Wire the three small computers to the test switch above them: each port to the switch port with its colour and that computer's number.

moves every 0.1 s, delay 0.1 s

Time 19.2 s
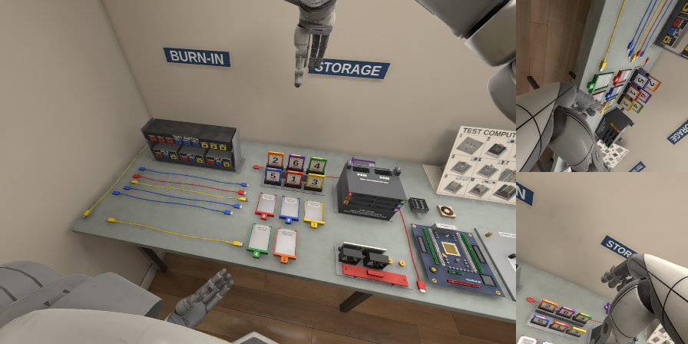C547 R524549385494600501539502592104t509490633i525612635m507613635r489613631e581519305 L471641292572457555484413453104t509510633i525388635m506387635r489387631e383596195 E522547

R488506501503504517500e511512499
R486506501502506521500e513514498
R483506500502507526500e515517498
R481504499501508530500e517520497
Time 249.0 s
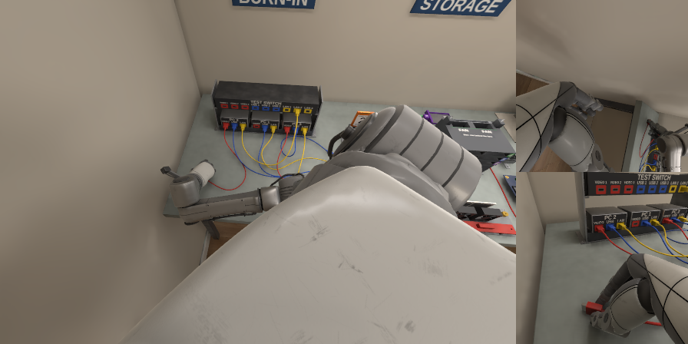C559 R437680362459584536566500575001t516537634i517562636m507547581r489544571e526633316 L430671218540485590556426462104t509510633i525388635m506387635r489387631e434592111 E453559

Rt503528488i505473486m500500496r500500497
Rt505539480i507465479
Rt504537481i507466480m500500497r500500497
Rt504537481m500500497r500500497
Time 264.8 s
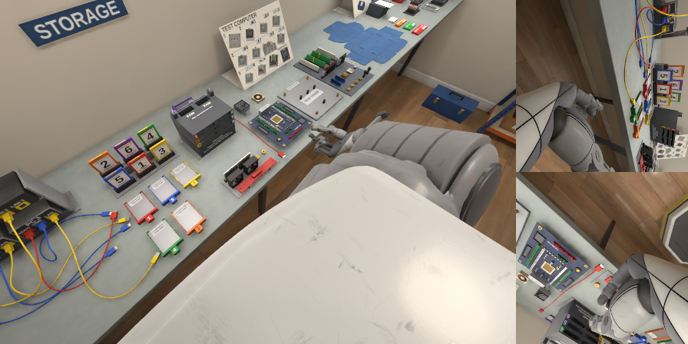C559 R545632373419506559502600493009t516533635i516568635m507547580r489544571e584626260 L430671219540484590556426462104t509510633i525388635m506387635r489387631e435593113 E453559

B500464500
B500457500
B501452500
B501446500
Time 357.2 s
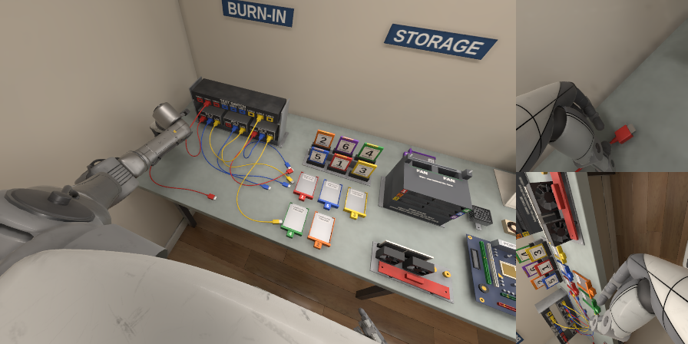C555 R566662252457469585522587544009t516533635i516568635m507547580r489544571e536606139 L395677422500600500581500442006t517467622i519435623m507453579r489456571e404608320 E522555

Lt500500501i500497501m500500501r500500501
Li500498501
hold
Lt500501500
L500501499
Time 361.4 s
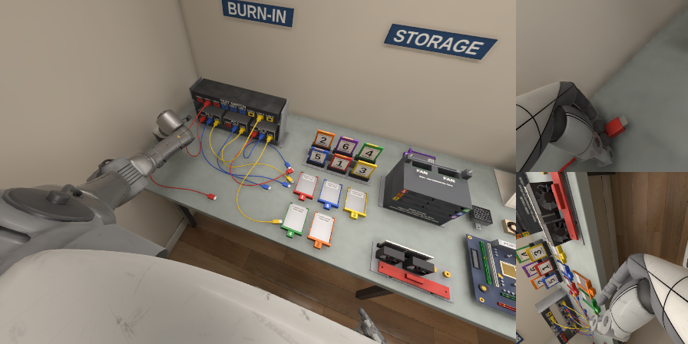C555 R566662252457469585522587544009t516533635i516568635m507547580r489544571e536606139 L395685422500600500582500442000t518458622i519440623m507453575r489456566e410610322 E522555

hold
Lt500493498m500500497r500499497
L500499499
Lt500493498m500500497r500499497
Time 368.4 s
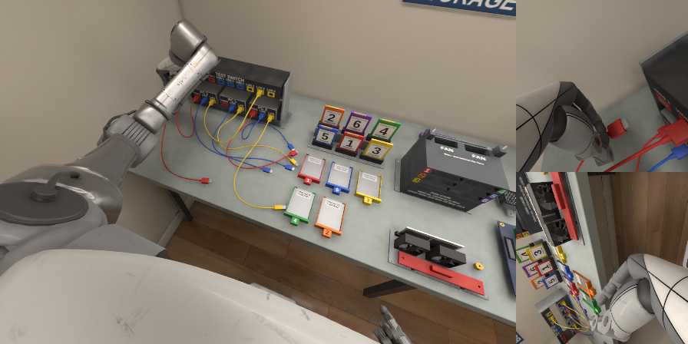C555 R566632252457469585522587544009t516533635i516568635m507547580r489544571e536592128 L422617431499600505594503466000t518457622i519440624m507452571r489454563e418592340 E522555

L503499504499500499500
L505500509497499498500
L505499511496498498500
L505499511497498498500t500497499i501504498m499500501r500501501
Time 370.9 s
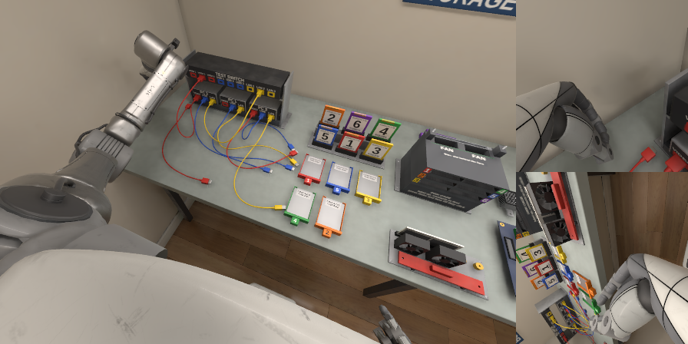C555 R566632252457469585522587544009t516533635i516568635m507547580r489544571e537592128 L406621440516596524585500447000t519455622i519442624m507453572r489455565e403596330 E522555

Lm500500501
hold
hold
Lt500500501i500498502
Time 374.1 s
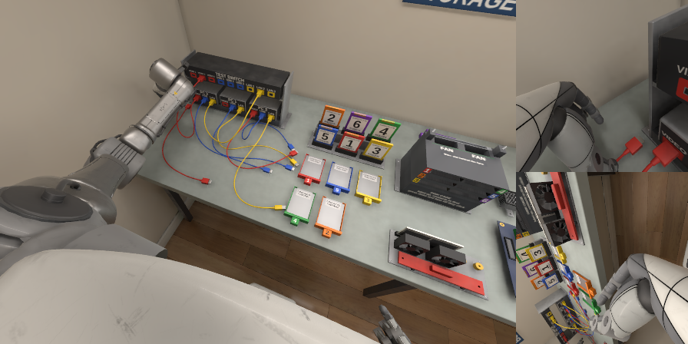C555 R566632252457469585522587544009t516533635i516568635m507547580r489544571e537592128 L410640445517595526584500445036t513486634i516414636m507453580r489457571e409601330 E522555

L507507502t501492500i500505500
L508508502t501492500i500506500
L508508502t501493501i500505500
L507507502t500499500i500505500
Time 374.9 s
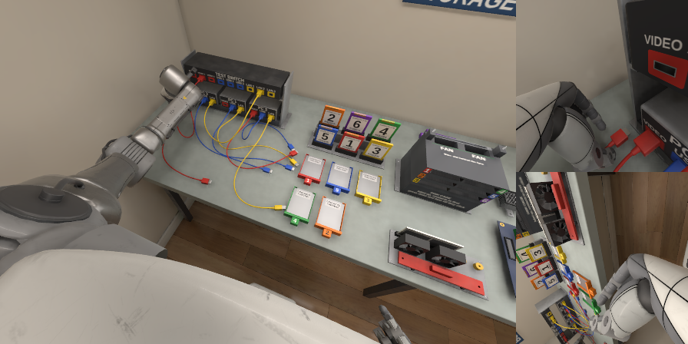C555 R566632252457469585522587544009t516533635i516568635m507547580r489544571e536592128 L415646447517595526584500445014t515471634i517428635m507453580r489457571e415602332 E522555

Li500499500
L502502503500499500500
L504507509500497500500
L505510509
L503510504
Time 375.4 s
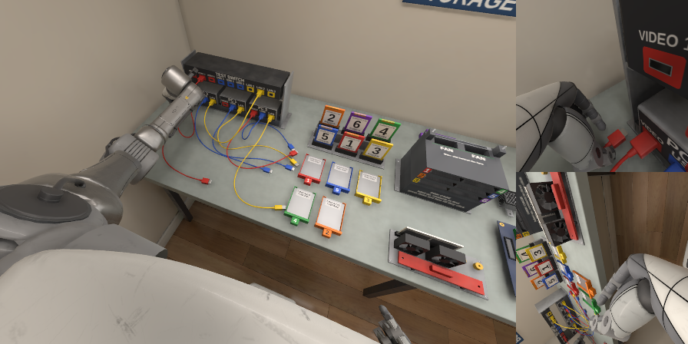C555 R566632252457469585522587544009t516533635i516568635m507547580r489544571e537592128 L416648449517595526585500447016t515472634i517427635m507453580r489457571e418601334 E522555

L501507500
L500504499
hold
hold
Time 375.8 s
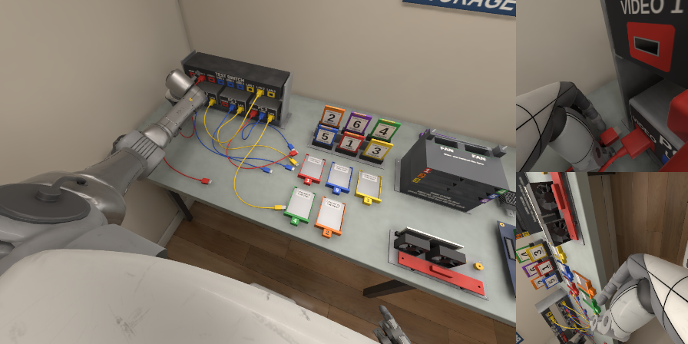C555 R566632252457469585522587544009t516533635i516568635m507547580r489544571e536592128 L416652451516595526585500447016t515472634i517427635m507453580r489457571e421600335 E522555

hold
Lt500498500i499501500
Lt501496500i500504500
hold
Lt501496500i500504500
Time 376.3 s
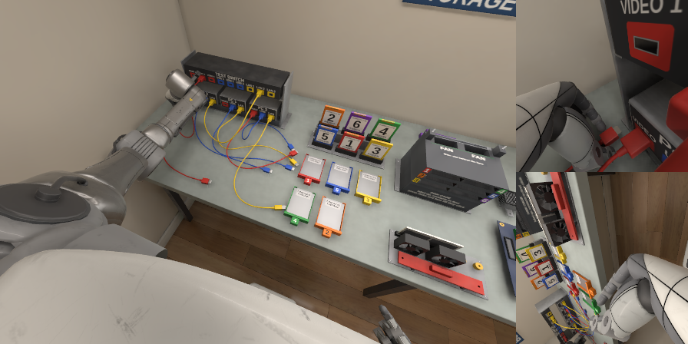C555 R566632252457468585522587544009t516533635i516568635m507547580r489544571e536592128 L416652451516595526585500447013t515470634i516429635m507453580r489457571e421600335 E522555

Lt501496500i500504500
Li500504500
Lt501496500i501504500
Lt500497499i500503499
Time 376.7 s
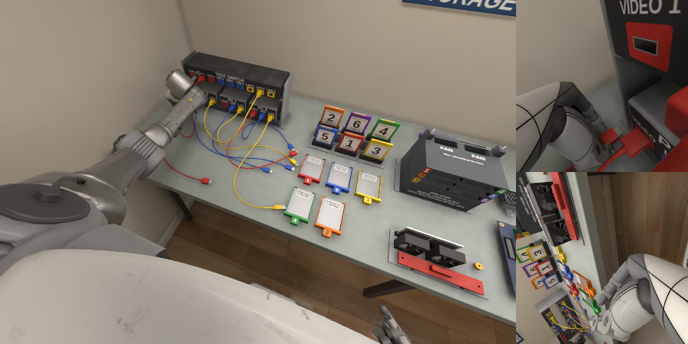C555 R566632252457468585522587544009t516533635i516568635m507547580r489544571e536592128 L416651451516595526585500447009t515468634i517433636m507453580r489457571e421600335 E522555

Lt502482494i503517494m500500498r500500498
Lt503468487i505529486m500500496r500500497
Lt505463483i507535482r500500497
Lt503468486i505531485m500500497r500500497
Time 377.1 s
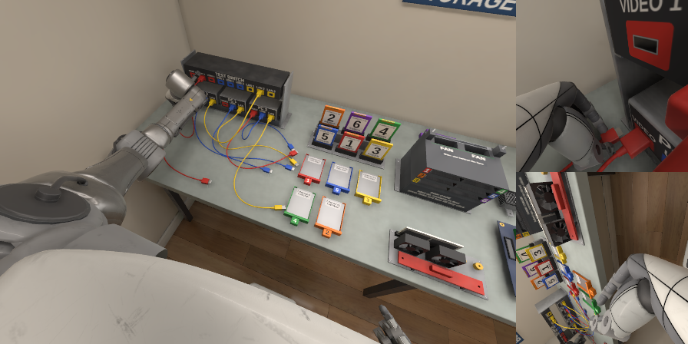C555 R566632252457469585522587544009t516533635i516568635m507547580r489544571e536592128 L416652451516595526585500447005t516465633i518435635m507453577r489457569e421600335 E522555

Lt504467485i505532484m500500497r500500497
Lt503474490i504525489m500500497r500500497
Lt501483495i502517494m500500497r500499497
L499497498t501485495i502516494m500500497r500499497
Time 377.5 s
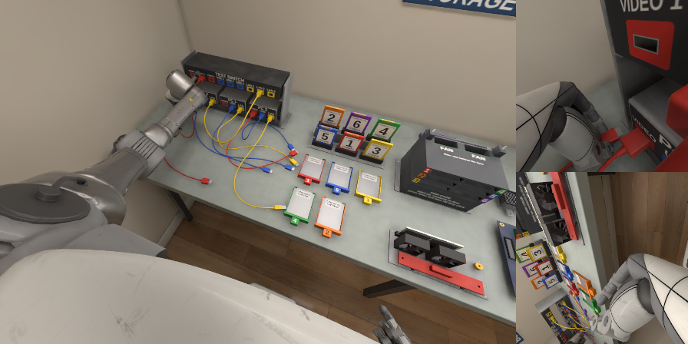C555 R566632252457469585522587544009t516533635i516568635m507547580r489544571e536592128 L416652451516595526585500447005t516465633i518435635m507453574r489456565e421600335 E522555

L497490494t501484495m500500497r500499497
L494482489t502484495m500500497r500499497
L491475483501500500500t502483495m500500497e476505487
L489470478t502479493i503520493m500499498r500499499e472504484
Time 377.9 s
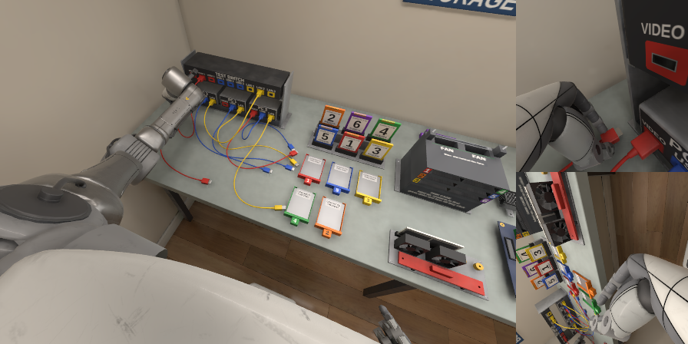C555 R566632252457469585522587544009t516533635i516568635m507547580r489544571e536592128 L414647447516595527585500447006t516466634i517435635m507453570r489455561e417602333 E522555

L488465473500499500500t502475490i504524490r500499499e471503483
L488463469500499501500t503471489i505527488m500499499e471503482
L492463466500499501500t504468486i506531485e474503481
L498463464t504465484i507534482e478502482
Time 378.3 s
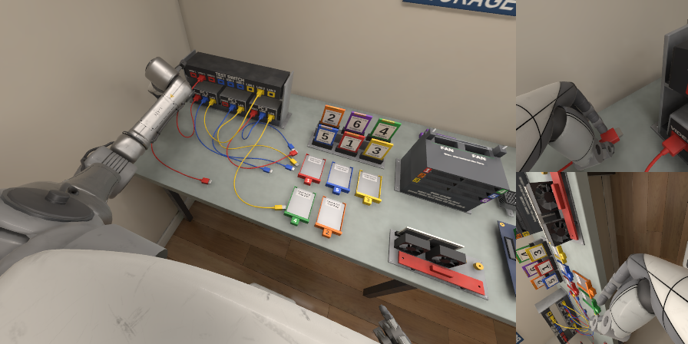C555 R566632252457468585522587544009t516533635i516568635m507547580r489544571e537592128 L409632435515595528586502449006t516465634i517435635m507452568r489454560e404604325 E522555

L507464463500501500500t504464483
L515468462t504465484
L522471463499502500500t504465484
L529477465t504465484
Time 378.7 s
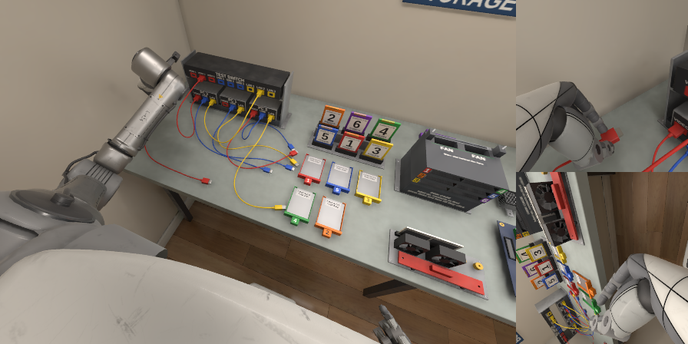C555 R566632252457469585522587544009t516533635i516568635m507547580r489544571e537592128 L413618420515595529585503448005t516465634i517435635m507452568r489454560e397606317 E522555

L537488471t504465484e509508500
L544500480t504465484e517509504
L546513491499499500500t504465484e526511507
L546522499499498500500t504465484e530512507
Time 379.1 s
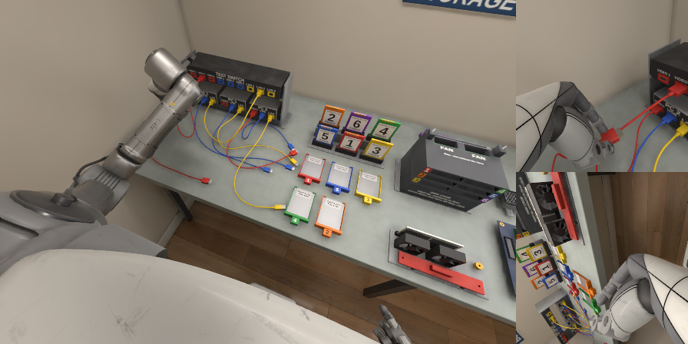C555 R566632252457468585522587544009t516533635i516568635m507547580r489544571e537592128 L429615409515595529585503447005t516465634i517435635m507452568r489454560e400610316 E522555

L543528505499498500500t504469487i506530485r500499500
L537531510500498499500t502477491i504523490m500499499r500499499
L529532515500497499500t501484495i503517494
L522530519500497500500t501482494i503518493
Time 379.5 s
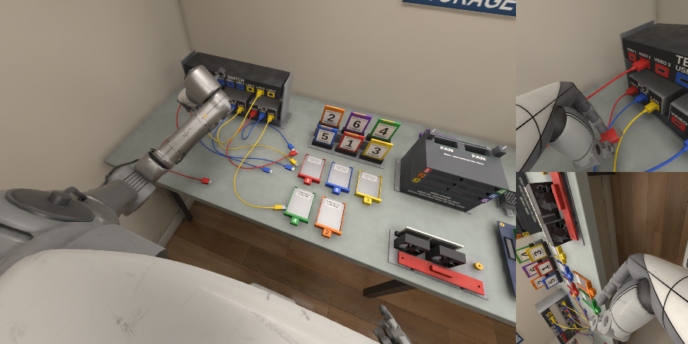C555 R566632252457469585522587543009t516533635i516568635m507547580r489544571e536592128 L446628412514595528587502450006t516465634i517435635m508451567r489453560e413615318 E522555

L517524522500498500500t502477492i504522491
L514518523501498500500t503473490i505526489m499501500r500500501e517495513
L511512522t503469487i505529486
L508507520t504466485i506532484
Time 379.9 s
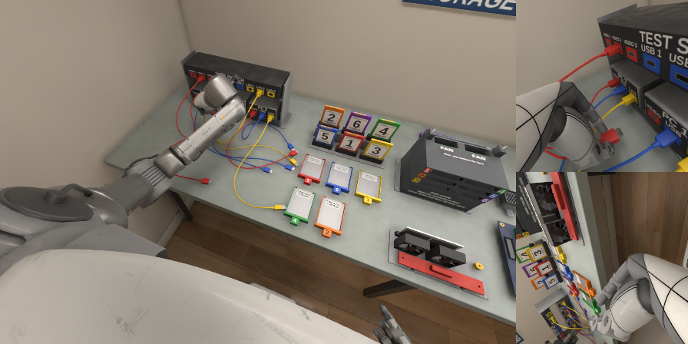C555 R566632252457469585522587543009t516533635i516568635m507547580r489544571e536592128 L453638422512595528589503454006t516465634i517435635m507451567r489453560e423614323 E522555

L507503517t504464483i507534482m500500501
L505501513t504465484
L502500506t504466484
Lt503473489i505527488m500500499r500500499
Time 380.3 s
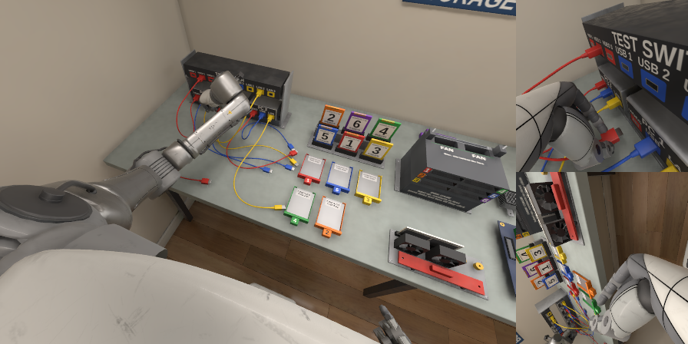C555 R566632252457469585522587544009t516533635i516568635m507547580r489544571e536592128 L456640429512595528589502454005t516465633i517435635m507451568r489453560e429611328 E522555

Lt502481494i503519493m500499498
Lt501485495i502516494m500499499
Lt501485495i503516494
Lt502484495m500501501
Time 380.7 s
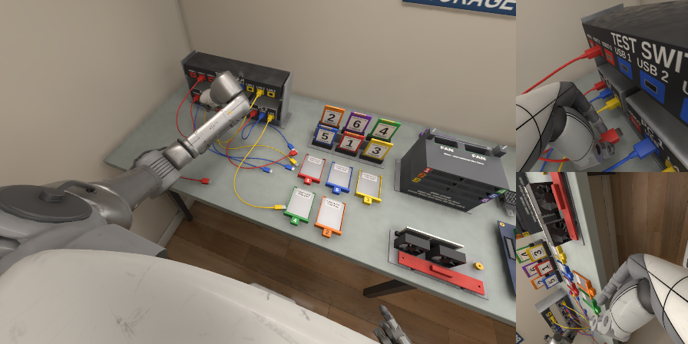C555 R566632252457469585522587544009t516533635i516568635m507547580r489544571e536592128 L456640429512595529589502454007t516465634i517435635m507451566r489453559e429611328 E522555

L502499505t502484495r500500501
L505498513t501484495
L506498513t502483495
L504498509t502481494i503518493
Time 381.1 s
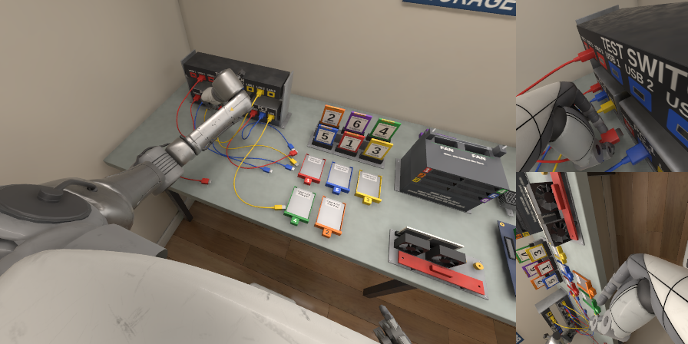C555 R566632252457469585522587544009t516533635i516568635m507547580r489544571e536592128 L458640433512595529589502454006t516466634i517435635m507452567r489453560e431610330 E522555

L502499505t502483495i502515495
L502498504t502483495
L502499503t502483495
L502499502t502483495i502516494
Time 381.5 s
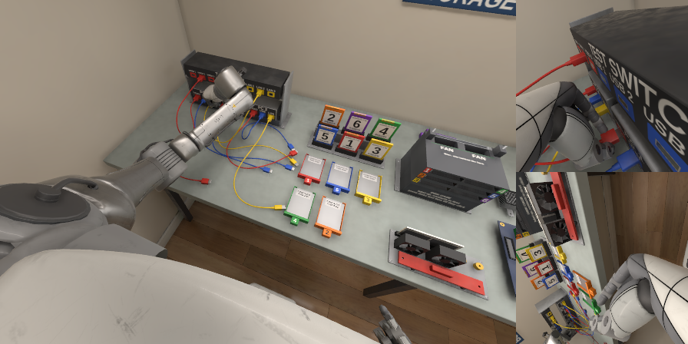C555 R566632252457468585522587544009t516533635i516568635m507547580r489544571e536592128 L459640436512595529589502454006t516466634i517435635m507452567r489453560e434608332 E522555

L502499502t502479493i503520492m500500501
L502500503t503475491i504524490
Lt503471488i505527488
Lt504468486i506531485
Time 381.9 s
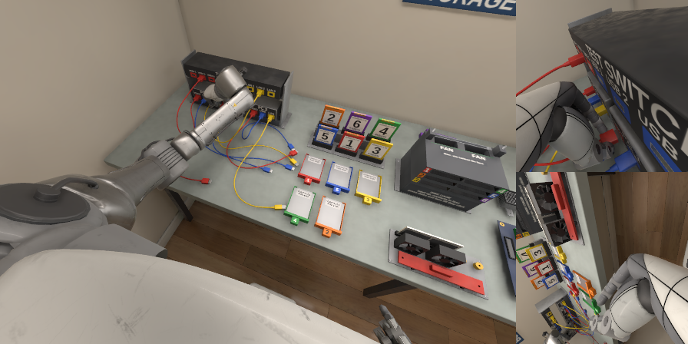C555 R566632252457468585522587544009t516533635i516568635m507547580r489544571e536592128 L459640437512595529589503454006t516465634i517435635m507452568r489453560e435607333 E522555

L502499501501500499500t504465484i507534483
Lt504465484i507535482
Lt504465484
Lt504465484
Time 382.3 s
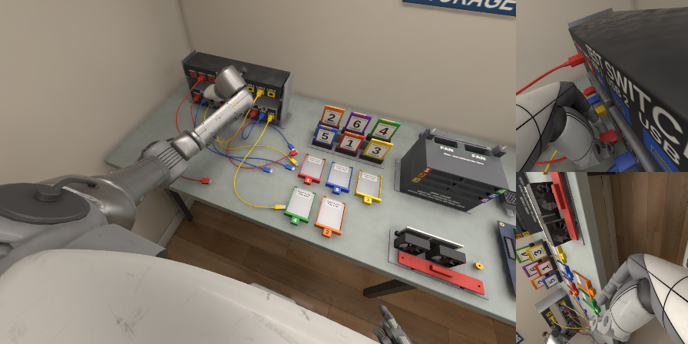C555 R566632252457468585522587544009t516533635i516568635m507547580r489544571e537592128 L459640437513595529589502454005t516464634i517435635m507452568r489453560e435607333 E522555

Lt504465484
Lt504465484
Lt504465484
Lt504465484
Lt504465484
Lt504465484
Lt504465484
L503499499503496500500t504465484
L503499498505491501500t504465484
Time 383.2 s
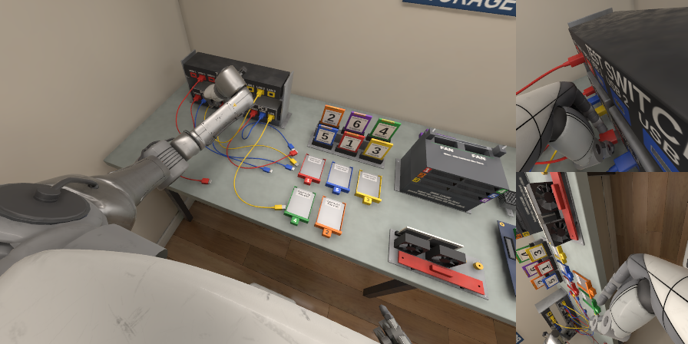C555 R566632252457468585522587544009t516533635i516568635m507547580r489544571e537592128 L459640437513595529589502454005t516464634i517435635m507452568r489453560e435607333 E522555

L503500499504493501500t504465484
L503500501t504465483i507534482
L503499502t504465484
L503499503t504465484
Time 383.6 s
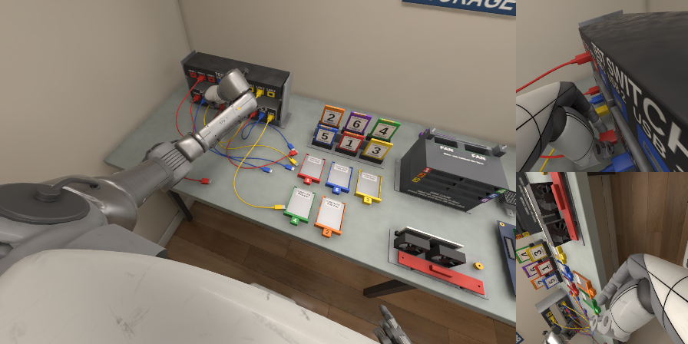C555 R566632252457468585522587544009t516533635i516568635m507547580r489544571e536592128 L459640437509593535592505462005t516464634i517435635m507452568r489453560e437608333 E522555

Lt504466484
Lt504465484
Lt504465484
Lt504465484
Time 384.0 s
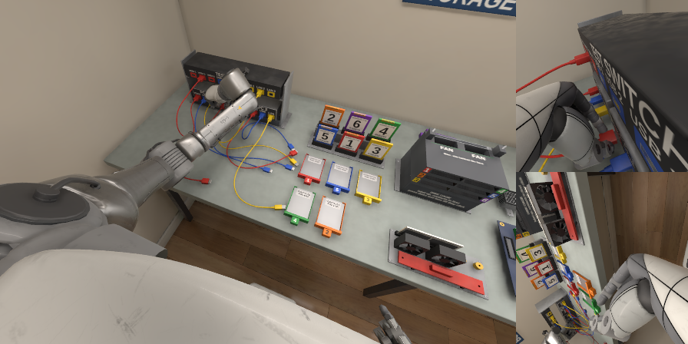C555 R566632252457468585522587544009t516533635i516568635m507547580r489544571e537592128 L459640438509593535592505462005t516464634i517435635m507452568r489453560e438608333 E522555

Lt504465484
Lt504465484
Lt504465484
Lt504465484
Lt504465484
Lt504465484
Lt504466484
Lt504466484
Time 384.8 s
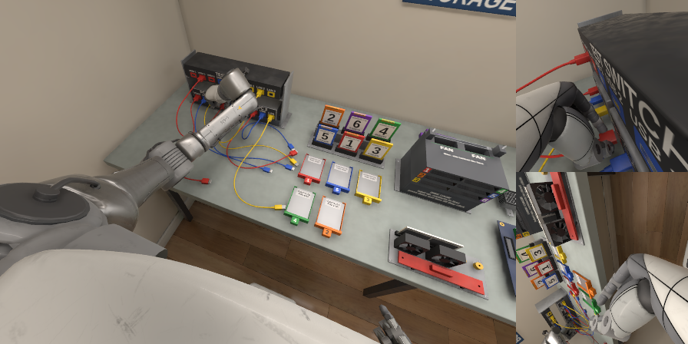C555 R566632252457468585522587544009t516533635i516568635m507547580r489544571e537592128 L459640438509593535593505462005t516464634i517435635m507452568r489453560e438608333 E522555

Lt504466484
Lt504466484
Lt504466484
Lt503466484
Lt503466484
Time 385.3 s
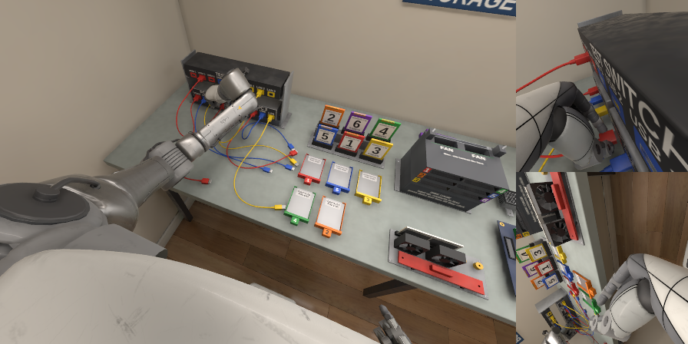C555 R566632252457468585522587544009t516533635i516568635m507547580r489544571e537592128 L459640438509593535593505462005t516464633i517435635m507452568r489453560e438608333 E522555

Lt503466484
Lt503466484
Lt503466484
Lt503466484
Lt503466484
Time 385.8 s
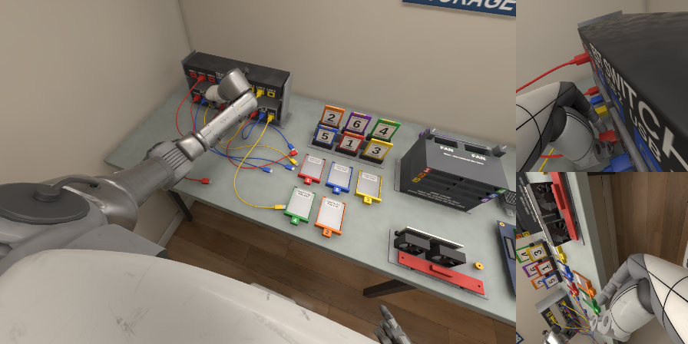C555 R566632252457468585522587544009t516533635i516568635m507547580r489544571e537592128 L459640438509593535593505462005t516464633i517435635m507452568r489453560e438608333 E522555

Lt503466484
Lt503466484
Lt503466484i507535481
Lt503466484
Lt503466484
Lt503466484
Lt503466484
Lt503466484
Lt503466484
Lt503466484
Lt503466484
Lt503466484
Lt503466484
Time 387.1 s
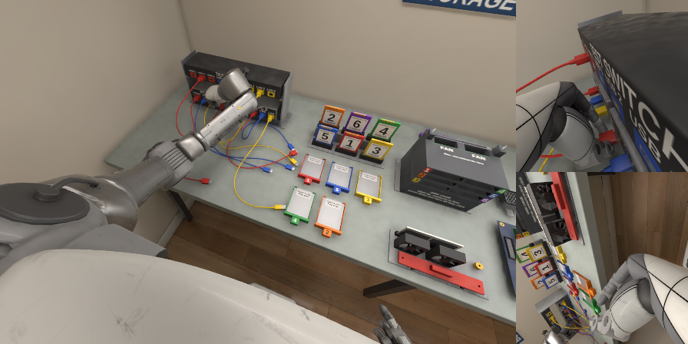C555 R566632252457468585522587544009t516533635i516568635m507547580r489544571e537592128 L459640438509593535593505462005t516464633i517435635m507452568r489453560e438608333 E522555

Lt503466484
Lt503466484
Lt503466484
Lt503466484
L504500500t503466484
Lt503466484
L504500501t503466484
Lt503467484i507536481
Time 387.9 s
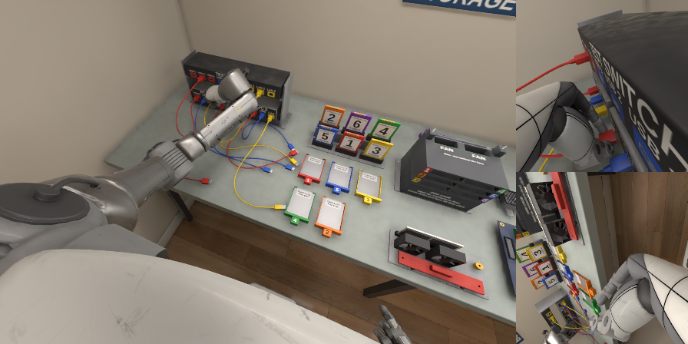C555 R566632252457468585522587544009t516533635i516568635m507547580r489544571e537592128 L460641438509593535593505463004t516464633i517435635m507452568r489453560e438608333 E522555

L503499500t503466484
Lt503467484
Lt503467485
Lt503467485
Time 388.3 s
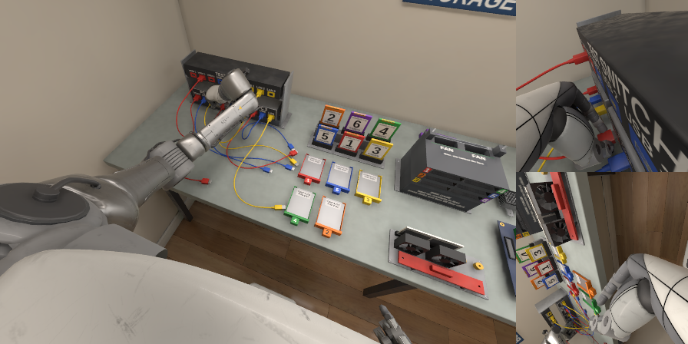C555 R566632252457469585522587544009t516533635i516568635m507547580r489544571e537592128 L460641438509593535593505462004t516464633i517435635m507452568r489453560e439608333 E522555

Lt503467485
Lt503467485
Lt503467485
Lt503467485
Lt503467485
Lt503467485
Lt503467485
